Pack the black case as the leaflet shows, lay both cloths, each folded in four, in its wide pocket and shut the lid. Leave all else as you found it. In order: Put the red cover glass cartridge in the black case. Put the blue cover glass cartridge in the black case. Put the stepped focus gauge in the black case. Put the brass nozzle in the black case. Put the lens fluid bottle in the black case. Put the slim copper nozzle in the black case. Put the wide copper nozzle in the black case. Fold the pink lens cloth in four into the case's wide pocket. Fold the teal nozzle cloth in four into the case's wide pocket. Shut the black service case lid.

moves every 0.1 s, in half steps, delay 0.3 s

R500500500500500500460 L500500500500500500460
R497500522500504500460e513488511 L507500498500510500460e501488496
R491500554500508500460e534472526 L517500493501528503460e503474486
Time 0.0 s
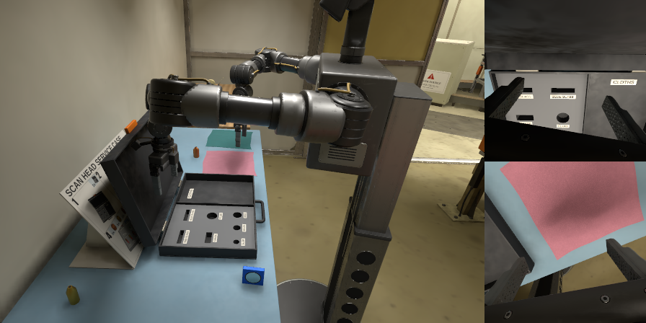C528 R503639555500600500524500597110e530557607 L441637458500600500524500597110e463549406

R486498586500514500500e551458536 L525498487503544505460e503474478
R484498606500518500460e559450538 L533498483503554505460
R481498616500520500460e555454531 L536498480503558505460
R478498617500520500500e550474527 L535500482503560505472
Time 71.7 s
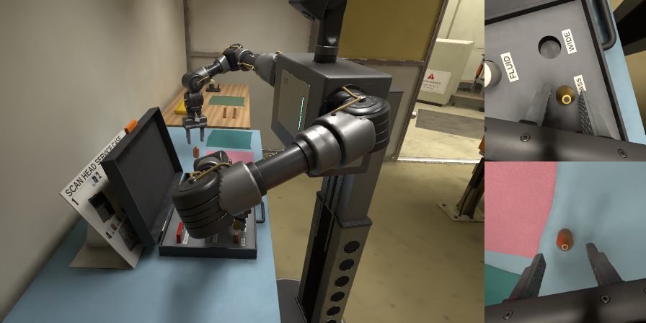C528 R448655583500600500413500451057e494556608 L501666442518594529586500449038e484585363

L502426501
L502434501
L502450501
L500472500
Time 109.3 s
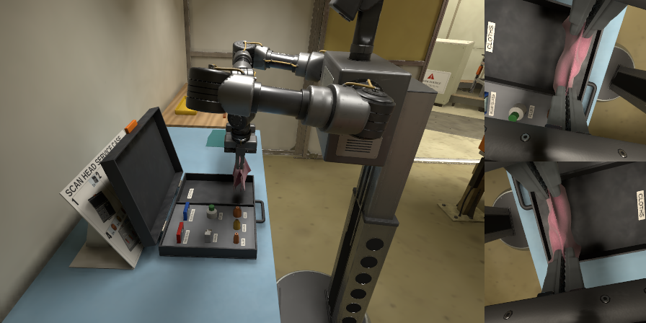C528 R502634506500599483400500501003e504548576 L502634485500598518600500500003e481545420

R499530502 L497532501500502500500
R495562503500502500500 L492562504
R472580503 L470578503
R444572503 L444572503
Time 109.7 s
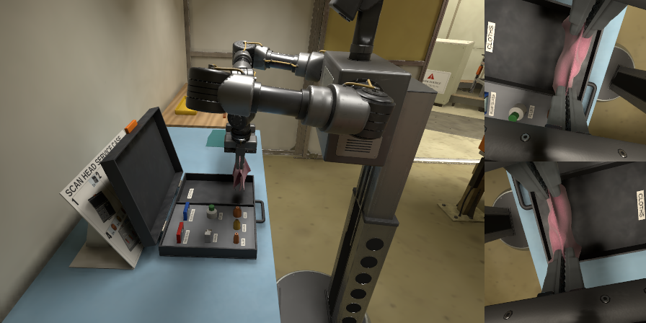C528 R502634506500599483400500501003e504548576 L502634485500598518600500500003e481545420

R428566501 L426566501500500500500
R424558500 L422558500e501536496
R422554500 L422554500e501528503
R426552501 L426552501
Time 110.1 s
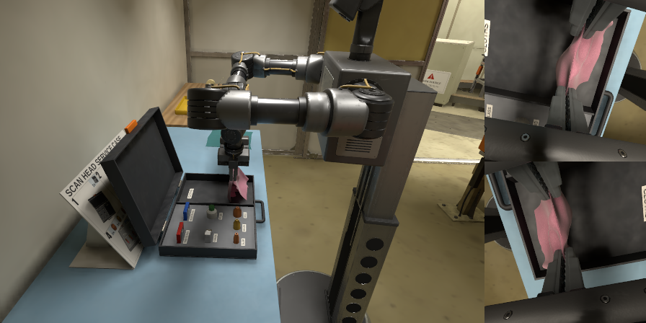C528 R495649507501599483400501502003e503559575 L494649486500598517600500499003e481557419

R426552501 L426552501
R426548501 L426548501
R427542499e495520456 L428542501
R429532499e495514452 L430532502
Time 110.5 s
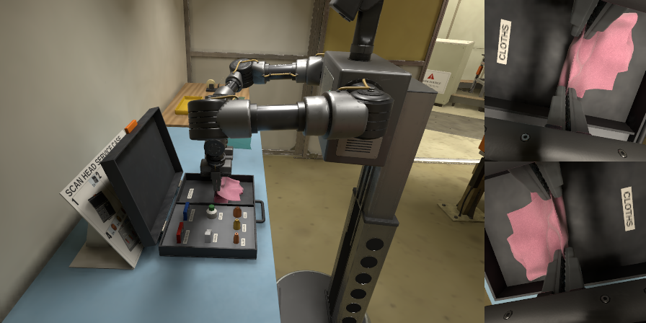C528 R480660507501599483400501502003e502566570 L479660486501599517600499499003e481564419

R432522501e495510450 L432522501
R437516500 L437516500
R441510499 L443510500
R449506500 L451506501
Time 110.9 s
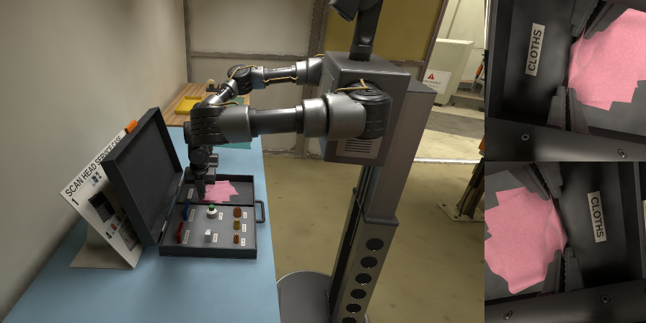C528 R465668508501599483400501501003e501571561 L464668487501598517600499498003e482569423

R468502500 L468502500
hold
hold
hold
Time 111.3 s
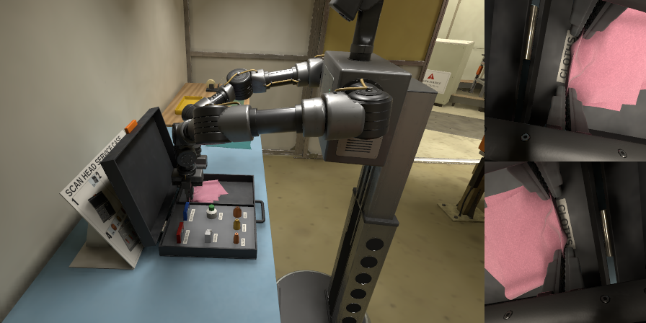C528 R454670508500598483400501501003e500573550 L453670487501598517600500498003e483571429

R506474500 L506476500
R509446497499500502500 L513450498
R512424496499498502500 L518434497504498501500
R516420495498496499500 L524434497508496501500e494456449
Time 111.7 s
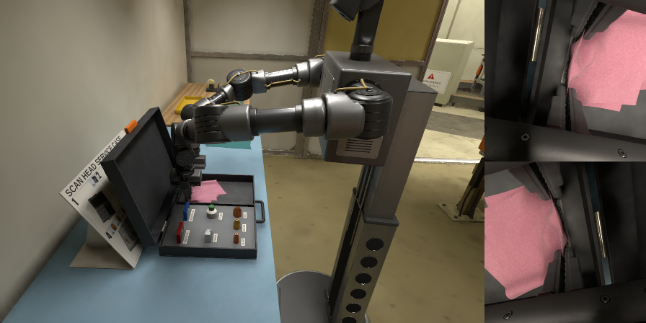C528 R453670508500599483400500502003e500573549 L453670487500598517600500498003e483571430

R521416494 L527438496513496500500e496458442
R528418492 L529440495513498500500e498464442
R541420490 L540444494513502498500
R554422489e508444534 L552444494513504498500
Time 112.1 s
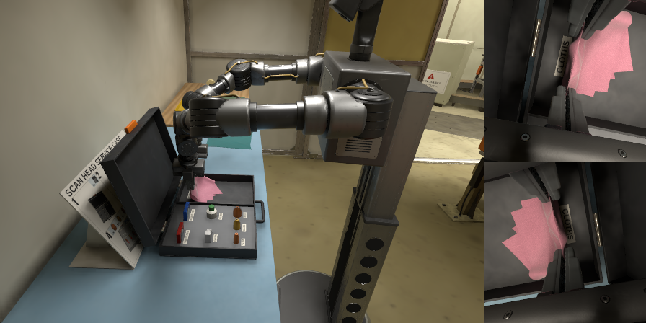C528 R456655507499598482400499500003e499564556 L456657486499598521600501500003e481564423

R570424487501502498500 L565446494513504500500
R578428486501504498500 L572448492513502500500
R583430485 L579450490511502499500
R585438486 L581454491509502499500e508478458
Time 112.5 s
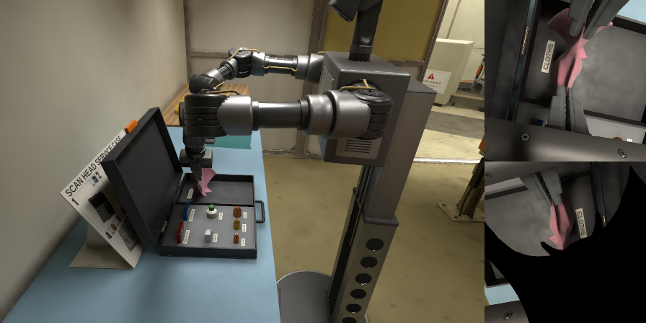C528 R465639505499598482400499500003e500553563 L465646485500595530600500499003e481558410

R587454487e510456516 L587466491e502480473
R592472490e510458509 L594478491503500499500e500484487
R597492492e506476506 L597494492
R597500494 L595502494
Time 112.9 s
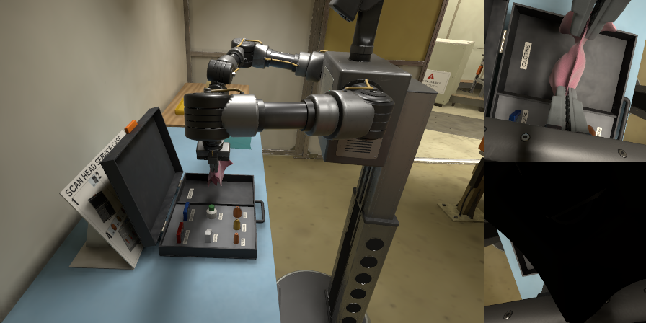C528 R481626501499598482400499502003e502545569 L481635483500593537600501498003e482554400

R586508495 L584510494
R568508497 L567510495
R540506499 L539506496
R515502499
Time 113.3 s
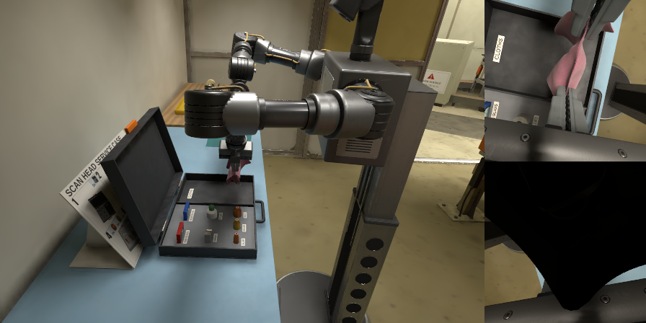C528 R500624500499598482400499502003e503539570 L500634482500593538600501498003e483552399

R503500499 L503502499
hold
hold
hold
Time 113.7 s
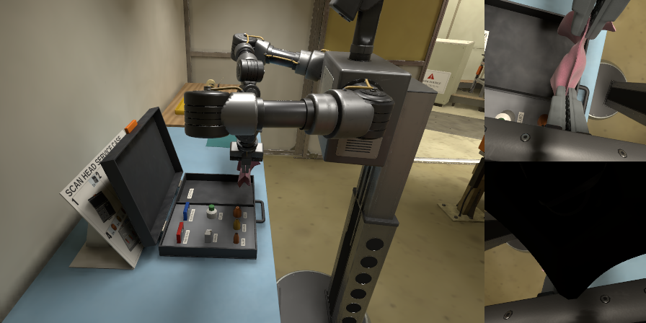C528 R507625499499598482400500502003e503541570 L507635481500593538600501498003e482553402

hold
hold
hold
hold
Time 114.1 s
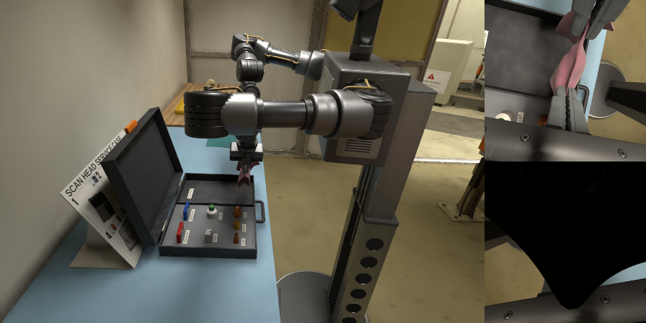C528 R507625499500598482400500502003e503541569 L507635481500593538600500498003e482553402

hold
hold
hold
R500502500 L500504500
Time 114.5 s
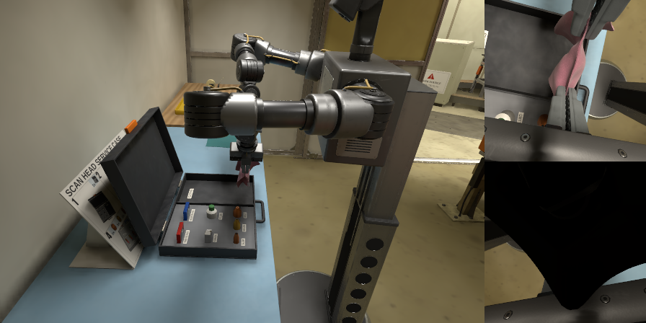C528 R507625499500598482400500502003e503541569 L507635481500593538600500498003e482553402

R499516496 L499524497503500499500
R496534492502498501500 L495546496505500497500
R482546490 L484560497507498498500
R463550492500496500500 L469562498506496500500
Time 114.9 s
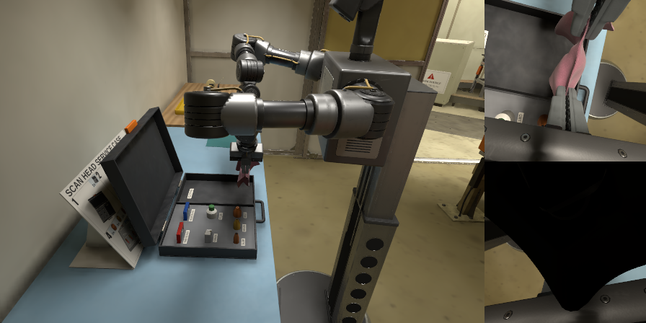C528 R507626499500598482400500502003e503541569 L507635481500593538600501498003e482554402

R442554496500494500500 L454564499504496501500
R428556501499494502500 L441562501502494501500e509540484
R423558504499492502500 L439560501498492499500e506532496
R422556501497492501500 L439556499497490501500
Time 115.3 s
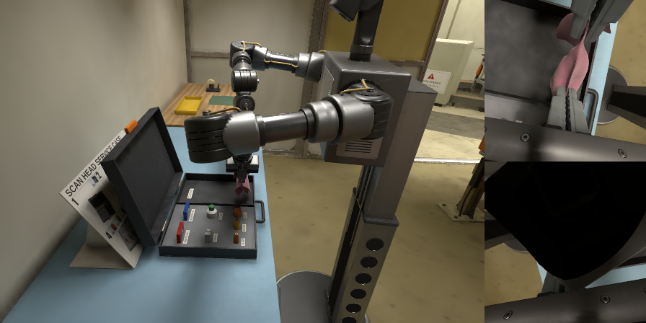C528 R502635497500599483400500500003e501547567 L503647481501591542600499500003e483565397

R423556502499490502500e494530479 L446554499496490501500
R426554501499490502500e496528473 L448550499494488500500
R426554501499488502500e496530467 L450546498492486499500
R427554503499486502500e496530461 L454540499489486501500
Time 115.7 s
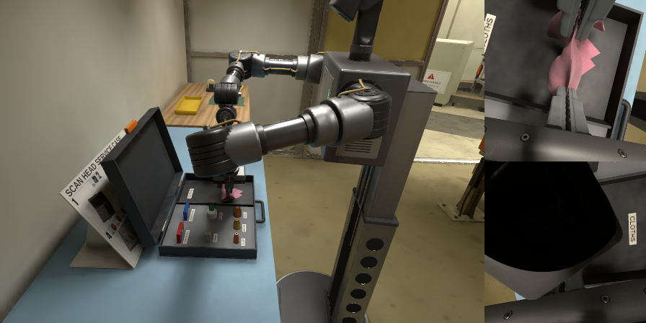C528 R487647497502598483400501494003e500556565 L491659481499591541600499505003e485573395

R432554503499486502500 L458534501485486499500
R434548501499488502500 L460526501484488499500
R439548501499490502500 L460518499478490497500
R443546500501492503500 L460508499476492496500
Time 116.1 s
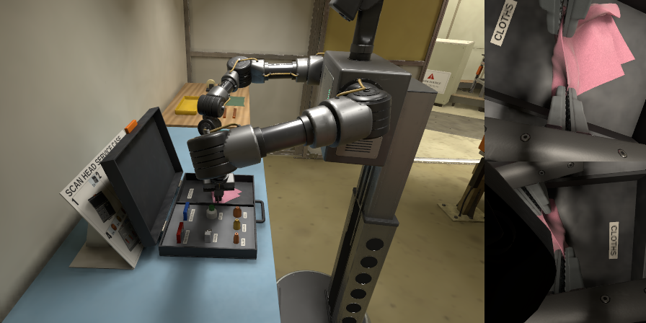C528 R473658498503598483401501485003e499562558 L481667481496594535599499514003e485577399

R449534502 L460500501480494498500
R456522500 L461500502486496497500
R473508499 L475500500
hold
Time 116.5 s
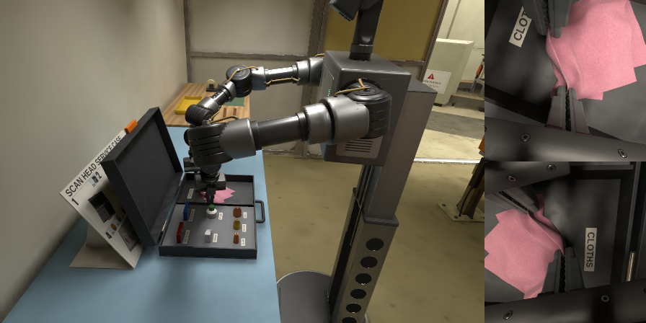C528 R461668498504598483402500479003e499569547 L473670481496598521598500520003e483576411

R497500501
hold
hold
hold
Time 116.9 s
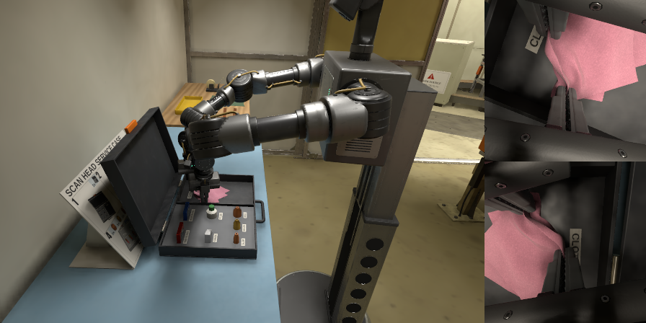C528 R456670498503599483402500479003e500572540 L469670481497599517598500521003e483574416

R501502503500502500500 L494500498500504500500
R501504504498506499500 L487498496499508502500
R500504506498512499500 L477498494499514502500
R499502508500516500500 L470498494500516500500
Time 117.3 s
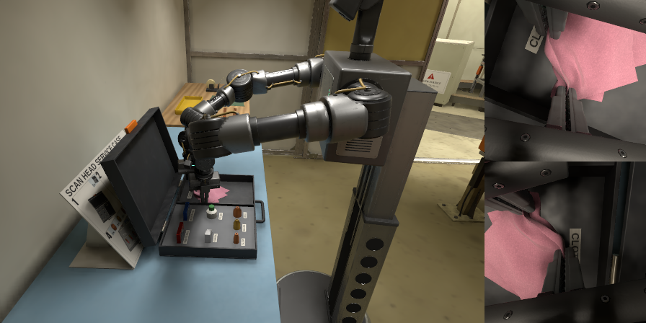C528 R456670498503599483402500479003e500572540 L469670482497599517598500521003e483574416

R499502508500516500500 L468500494500516500500
R500502506500512500500 L472500495500514500500
R501502504500510500500 L480500498500510500500
R501502503500506500523 L487498500500506500500
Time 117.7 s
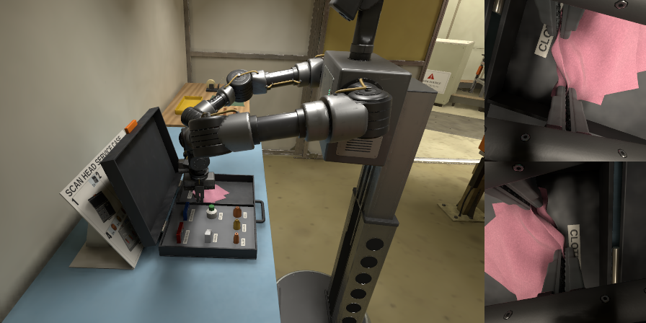C528 R456670499502598483401500488003e500573543 L464670480498599517599500512003e482573417

L494500500
hold
R500500500
hold
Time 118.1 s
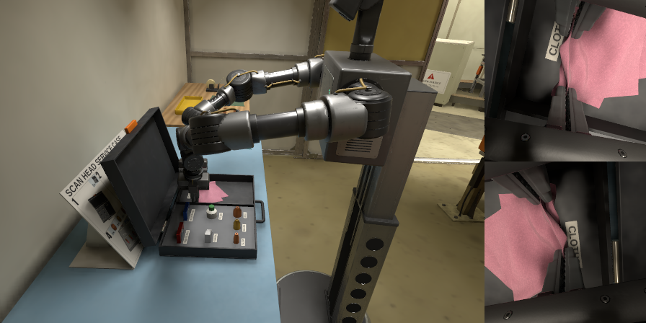C528 R456670500501598482400500494003e500573545 L460670480499599517600500505003e482573418

hold
R502494501
R503472503
R508448507501502498500
R522440511504512499500
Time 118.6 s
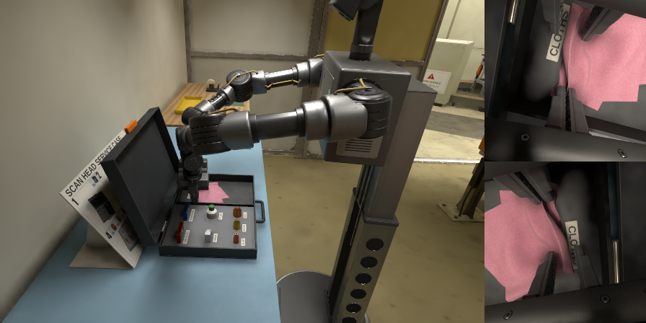C528 R456670500501598482400500494026e500573545 L460670480499599517600500505003e482573419

R544448513506522500500e497458554
R567466514511534499500
R585484516514544496500
R594496516516550495500
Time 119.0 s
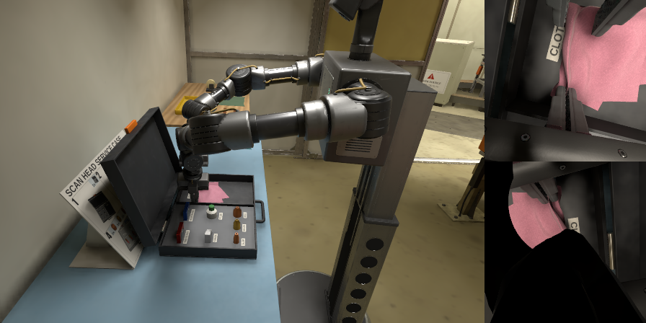C528 R458662501501599483400500497026e499567550 L460670480499599517600500505003e482573419

R592500516515550494500
R580500514513544494500e501504509
R562498510510534495500e499494497 Le499494504
R536498506508520496500e499490496
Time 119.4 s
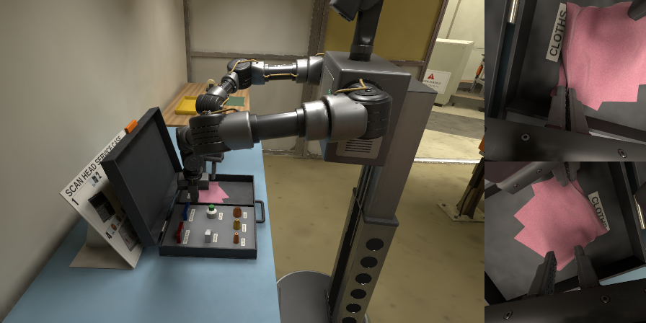C528 R473658504498600492403500525026e500565559 L460670480499599517600500505003e482573418

R515500501e499494496
hold
hold
hold
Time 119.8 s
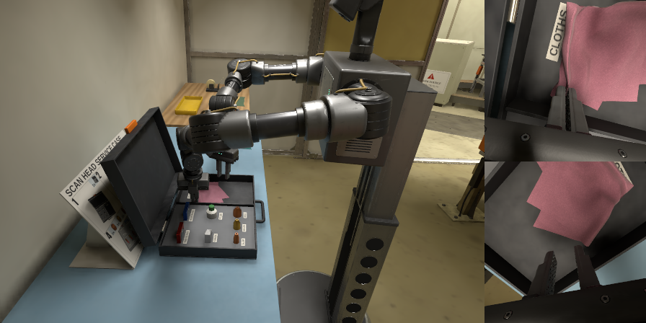C528 R486657506499600499412500548026e500564560 L460670480499599517600500505003e482572419

hold
hold
R503500499
hold
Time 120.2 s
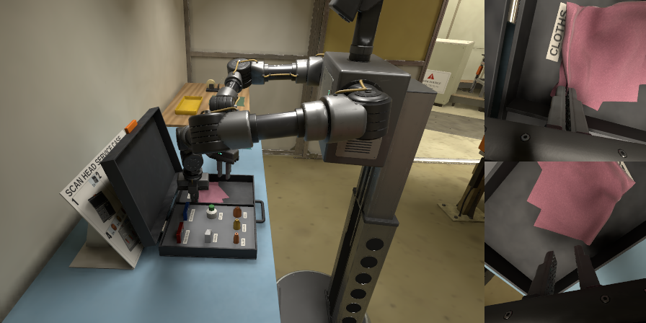C528 R486657506500600500412500548026e500564560 L460670480499599517600500505003e482572419

hold
R502500501
hold
hold
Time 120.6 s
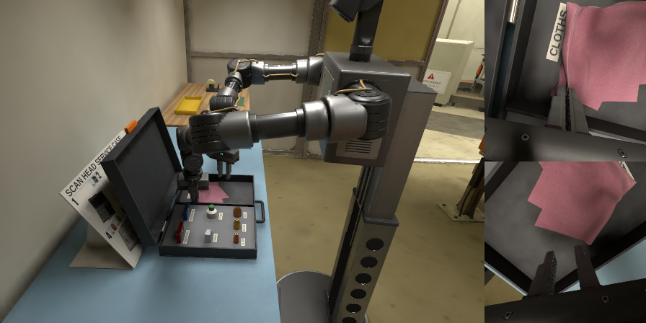C528 R487657506500600500412500548026e500564560 L460670480499599517600500505003e482572419

R500504494500514500504e499494491
R501508485500528500500e499492485
R503510478500542500500e497500476
R504512474500548500500
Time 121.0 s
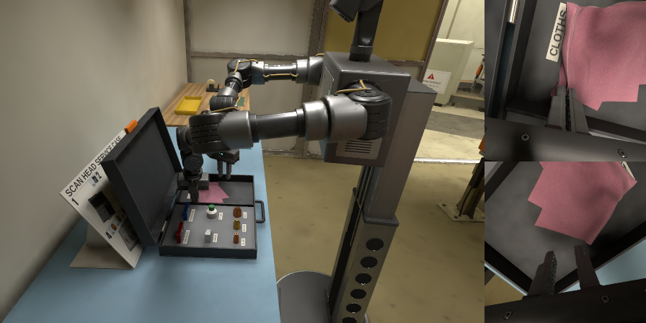C528 R487657506500600500413500548026e500564560 L460670480499599517600500505003e482572419

R504518474500552500500
R504526474500550500500
R502542480500538500500
R502554488500524500500
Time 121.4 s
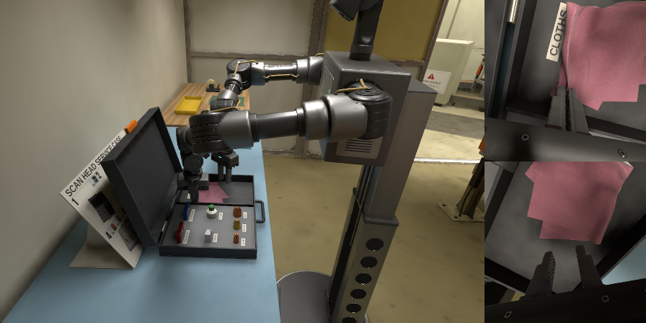C528 R487660502500600500431500572030e499565556 L460670480499599517600500505003e482572419

R499552496
R501538498499504502500
R500522500
hold
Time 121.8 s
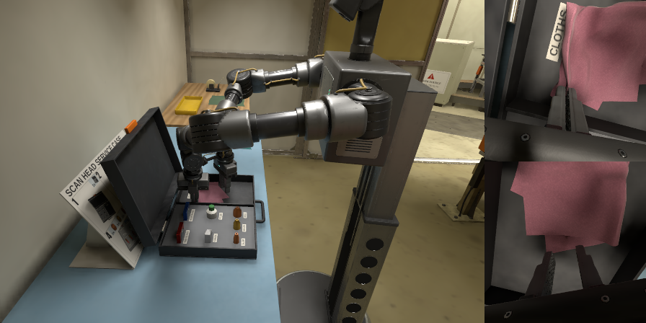C528 R488669498501600500450500587030e500573552 L460670480499599517600500505003e482572419

hold
hold
hold
hold
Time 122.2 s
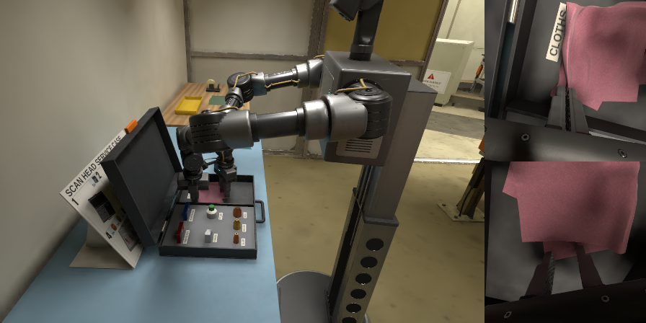C528 R488672498500600500451500587030e501576551 L460670480499599517600500505003e482572419

hold
R500504500500500500490
R500504500500500500490
R500504500500500500490
L500500500
hold
R502504501501498498490
R502504501501498498490
R501504503500500500490
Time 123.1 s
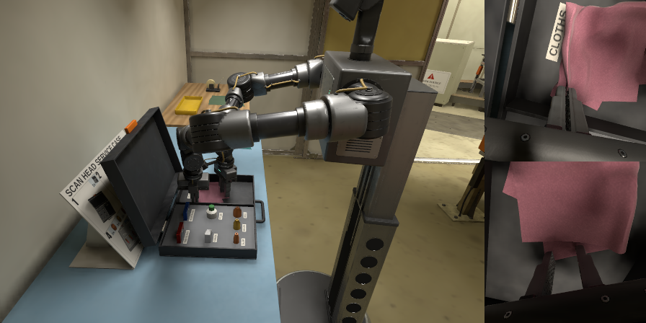C528 R488672498499600500451500587028e501577551 L460670480499599517600500505003e482572419

R501504503500500500490
R501504503500500500494
R500504500501500498495
hold
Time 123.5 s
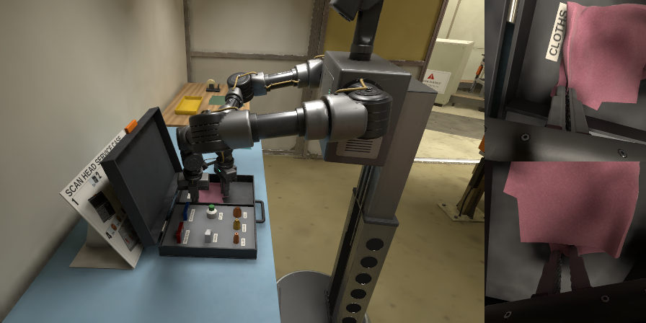C528 R488672498500600500450500587011e501577551 L460670480499599517600500505003e482572419

hold
hold
hold
hold
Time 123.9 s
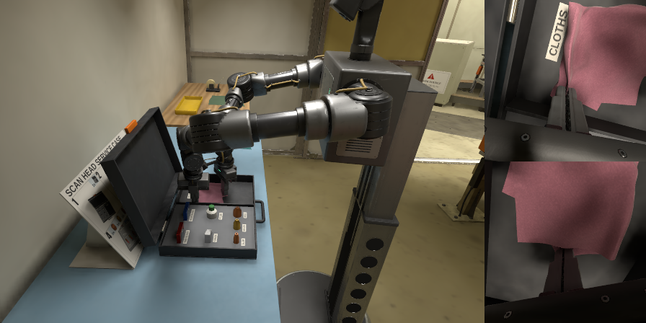C528 R488672498500600500451500587001e501577550 L460670480499599517600500505003e482572419

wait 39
R502506501500500500534
R502504501
hold
R499504502
hold
hold
hold
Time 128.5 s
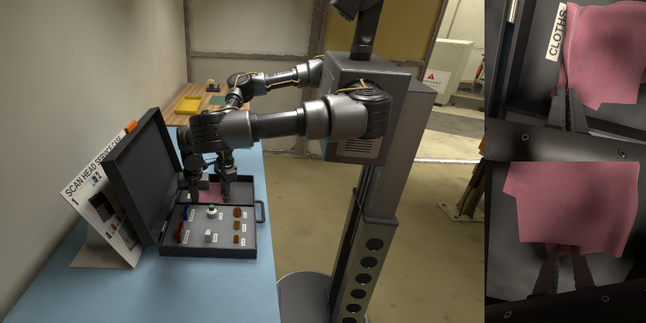C528 R488672498500600500451500587026e501577550 L460670480499599517600500505003e482572419

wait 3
R499506502500500500490
R499504502500500500490
R499504502500500500490
R499504502500500500490
R499504502500500500490
R501506503500500500491
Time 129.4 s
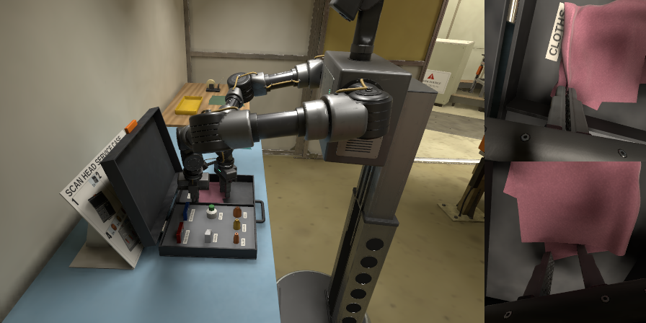C528 R488672498500600500451500587027e501577550 L460670480499599517600500505003e482572419

R501504503500498500493
hold
R499504502501500498495
hold
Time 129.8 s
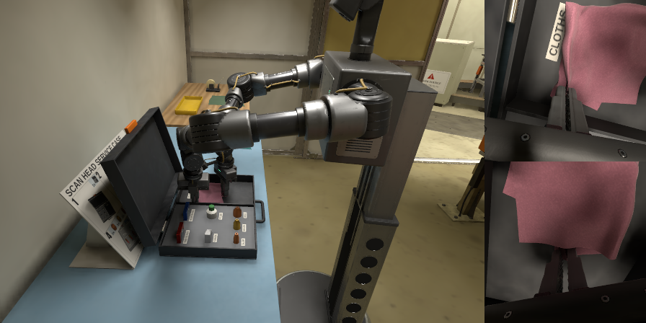C528 R488672498499600500451500587007e501577551 L460670480499599517600500505003e482572419

hold
hold
hold
hold
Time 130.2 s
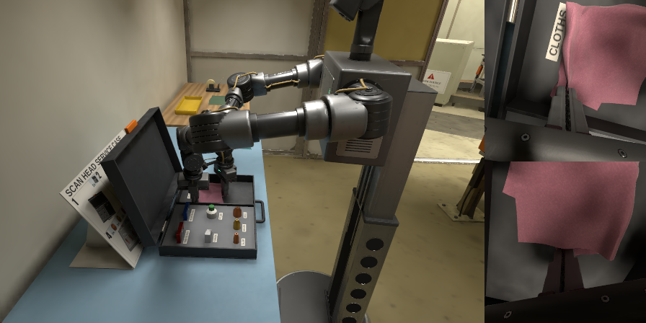C528 R488672498500600500451500587002e501577551 L460670480499599517600500505003e482572419

R503480511500490500500 L504474499498496499500
R506452521500482500500 L511448499494494498500
R506432525500476500500 L515430499494490500500
R508428526500476500500e492430525 L522430499492490499500
R506428527500474500500e494420525 L522428497494488500500
R504428527500472500500e498420527 L522428497494488498500
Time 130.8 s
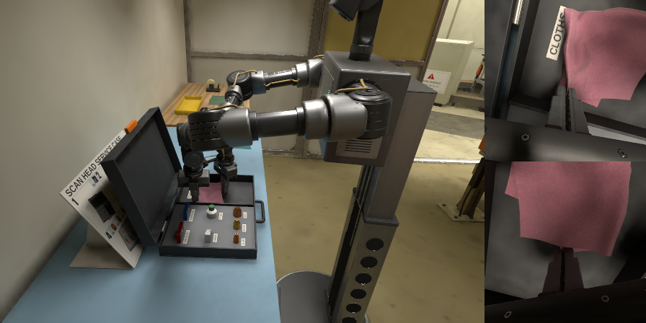C528 R488668500500600500446500584002e500574553 L461665480499599516600500508003e482569418

R501424530501466498500 L527426494494486498500
R497418535501460498500e506414532 L534420494492484497500e501440498
R495418540501458498500e513406532 L542422493492482497500e502428501
R494416542500456500500e517410533 L544418494494482498500e509410505
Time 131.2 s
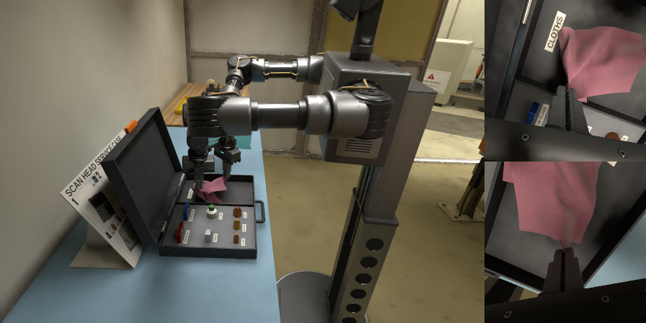C528 R489654505499600499431500573002e499559559 L465651479498599511599500516003e481559417

R493414540500454500500 L545418492494482498500e511408504
R493414540502452501500 L543418491495480496500e515416501
R489412539502452501500 L541418490495480496500e520414502
R486414535500454500500 L540418488495480496500e523416499
